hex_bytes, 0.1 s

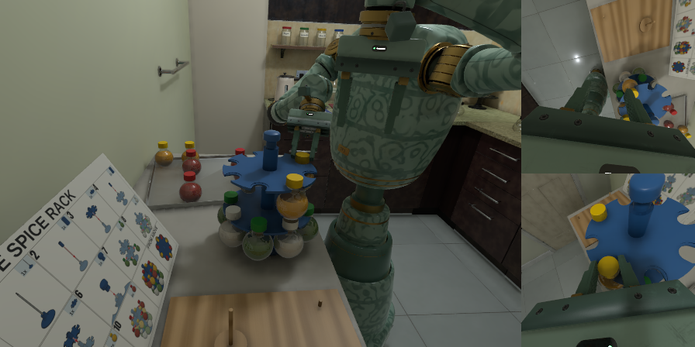R 119 276 714, -20 66 -72, -96 0 27, 36. L 168 119 461, -1 100 0, -93 -1 37, 60. Base. Camera 510, 2 42 91, 100 -4 0

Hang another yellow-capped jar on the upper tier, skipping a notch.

8008008008008008007DB80080080080080080073E800800800
